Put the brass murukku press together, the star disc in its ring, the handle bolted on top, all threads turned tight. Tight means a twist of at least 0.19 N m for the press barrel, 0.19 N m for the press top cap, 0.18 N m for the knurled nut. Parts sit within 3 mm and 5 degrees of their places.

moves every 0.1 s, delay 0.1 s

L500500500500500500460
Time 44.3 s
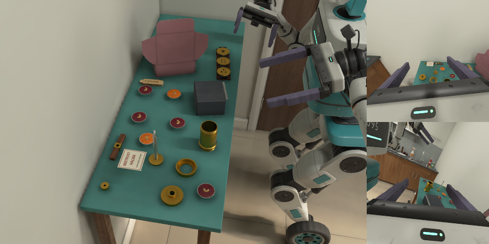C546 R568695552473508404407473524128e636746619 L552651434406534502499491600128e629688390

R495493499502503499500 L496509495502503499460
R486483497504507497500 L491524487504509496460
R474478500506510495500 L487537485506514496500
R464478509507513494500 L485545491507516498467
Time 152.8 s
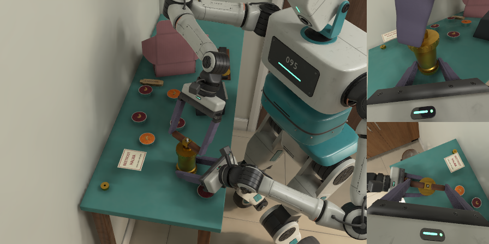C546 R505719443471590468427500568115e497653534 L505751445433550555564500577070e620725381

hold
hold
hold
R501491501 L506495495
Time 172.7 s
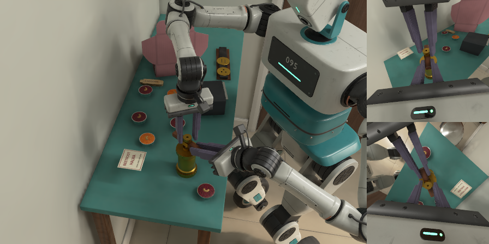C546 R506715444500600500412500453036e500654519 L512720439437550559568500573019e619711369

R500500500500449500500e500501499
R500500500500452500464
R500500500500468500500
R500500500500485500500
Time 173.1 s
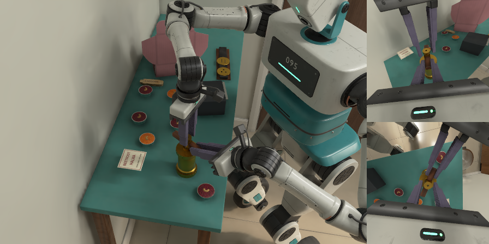C546 R506716444500600500458500409036e500655519 L512720439437550559568500573019e619711369

R500500500500497500500
R500500500501507500500
R500500500500525500500
R500500500500542500500
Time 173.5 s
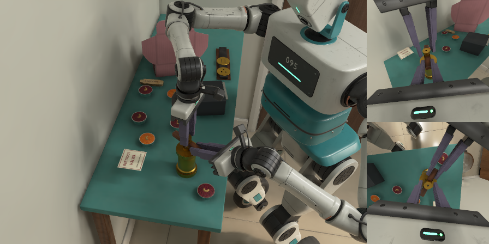C546 R506716444500600500447500416036e500655519 L512720439437550559568500573019e619711369

R500500500500549500500
R500500499500550500500
R500500500500550500500
R500500500499550500500
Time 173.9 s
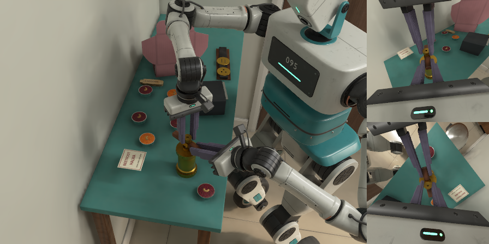C546 R506716444500600500403500474026e500653518 L512720439437550559568500573019e619711369

R500500500499550500500e501492502
R500500500500550500500
R500500500500550500500
R500500500500550500500
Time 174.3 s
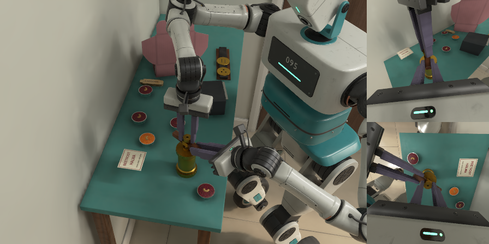C546 R506716444500600500412500548026e500650519 L512720439437550559568500573019e619711369

R500500500500550500500
R500500500500550500500
R500500500500550500500
R500500500500550500500
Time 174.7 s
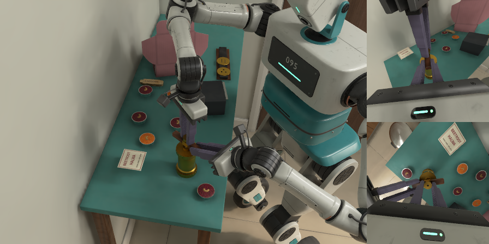C546 R506716444500600500469500595026e501648519 L512720439437550559568500573019e619711369

R500500500500550500500
R500500500500550500500
R500500500500551500500e503491499
R500500500500551500500
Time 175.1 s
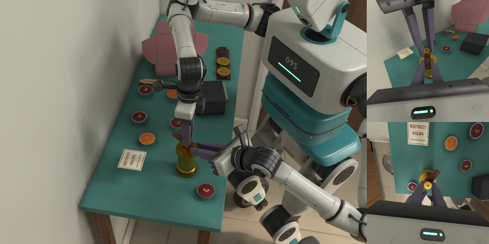C546 R506716444500600500543500590026e502645519 L512720439437550559568500573019e619711369

R500500500500550500500
R500500500500547500510
R500500500500532500500
R500500500500515500500
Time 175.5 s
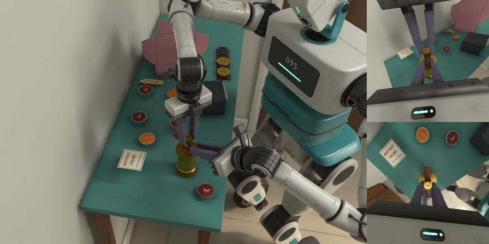C546 R506716444500600500587500550026e503643519 L512720439437550559568500573019e619711369

R500500500500505500500
hold
hold
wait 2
R500500500500479500500
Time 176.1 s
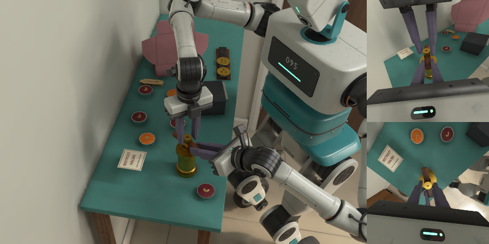C546 R506716444500600500590500543036e503642519 L512720439437550559568500573019e619711369

R500500500500458500500
R500500500500450500500
R500500500500449500500
R500500500500449500500e499503500
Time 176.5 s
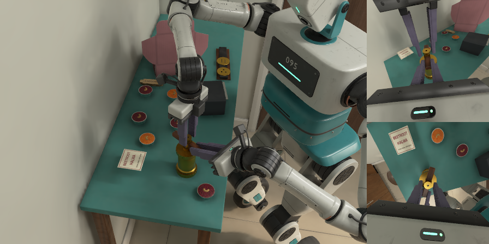C546 R506716444500600500551500586036e502645519 L512720439437550559568500573019e619711369

R500500500500449500500
R500500500500449500500
R500501500500449500500
R500500500500450500500
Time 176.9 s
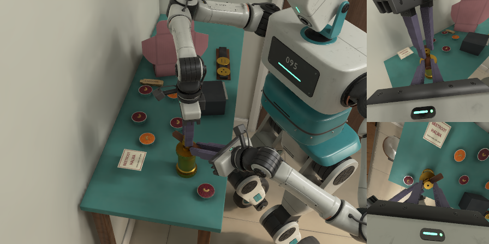C546 R506716444500600500467500594036e501648519 L512720439437550559568500573019e619711369

R500500500500450500500
R500500500500449500500
R500500500500449500500
R500500500500449500500
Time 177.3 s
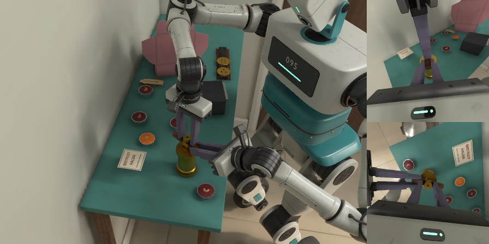C546 R506716444500600500416500554036e501650519 L512720439437550559568500573019e619711369

R500500500500449500500
R500500500500449500500
R500500500500449500500
R500500500500449500500
